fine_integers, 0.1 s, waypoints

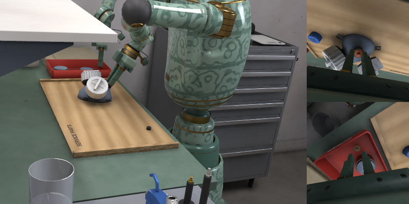R 409 -208 67, 1 0 -100, 12 99 0, 21. L 400 75 79, 50 4 -86, -15 99 -4, 19. Base. Camera 630 1540 570, -25 -90 -35, -97 23 11
40942,-20797,6719,1889,31231,14,2051,40037,7542,7871,-2069,26055,22,1945,0,0,0

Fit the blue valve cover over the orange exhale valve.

42763,-16546,7423,5931,30819,30,5151,39694,7644,8526,-2088,26080,26,1953,-1,-8,1
